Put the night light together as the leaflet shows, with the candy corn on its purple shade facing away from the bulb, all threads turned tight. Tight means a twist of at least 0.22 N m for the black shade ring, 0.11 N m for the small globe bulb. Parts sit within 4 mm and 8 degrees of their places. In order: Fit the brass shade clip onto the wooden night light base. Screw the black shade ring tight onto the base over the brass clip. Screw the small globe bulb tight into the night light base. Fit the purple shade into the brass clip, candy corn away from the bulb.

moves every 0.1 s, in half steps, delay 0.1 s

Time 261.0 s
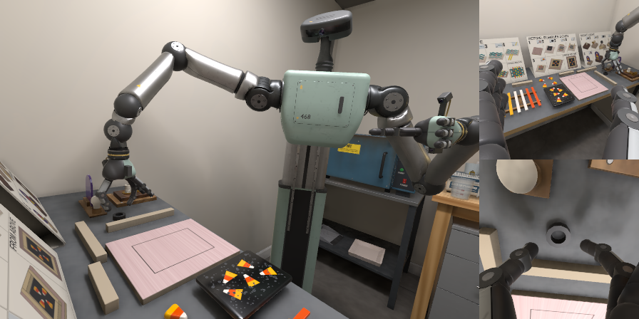C510 R410575421500600500552500585051t500465645i523603629m500534647r477603629e439448467 L598501381405507469469505595126t500576645i523426647m500426647r477426647e686545455

R503506501t500502500m500498500
R503516501t500503499i500499501m500496499r500499501
R503524501t500508499i500496504m500488498r500496504
R501528502t500502500i500499500m500498500r500499500
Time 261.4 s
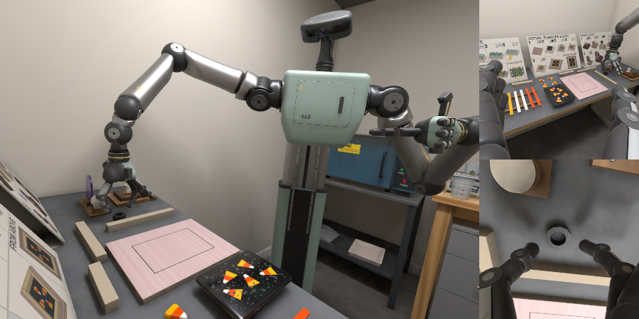C510 R411578421500600500552500585047t500466645i523602629m500531646r477602629e439449467 L598501381405507469469505595126t500576645i523426647m500426647r477426647e686545455

R501524502t500499500i500501499m500503501r500501499
R503518503t500500501m500501501
Rt500505500m500495500
Rt500509500m500490500
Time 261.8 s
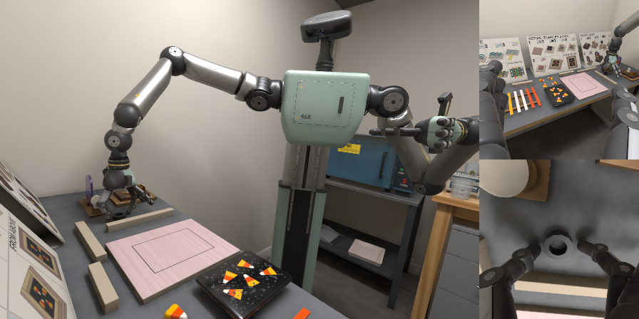C510 R411583421500600500552500585043t500468645i523603629m500529646r477603629e438453465 L597501381405507469469505595126t500576645i523426647m500426647r477426647e686545455

R503498501t500505500m500497500
Rt500505499i500498502m500493498r500498502
Rt500510497i500494505m500484495r500494505
Rt500516494i500494505m500475490
